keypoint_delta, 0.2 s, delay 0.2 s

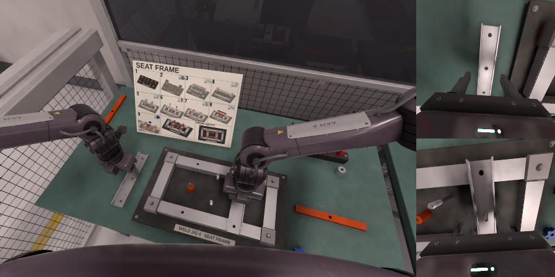R 104 660 213, 0 100 0, 97 0 -25, 43. L -293 670 306, 0 100 0, 97 0 -25, 68. Base. Head 3 56. Camera 713, 0 83 56, 100 0 0

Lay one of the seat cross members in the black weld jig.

R500500500488501503513501496 L501519501501500499501500501 B500500500
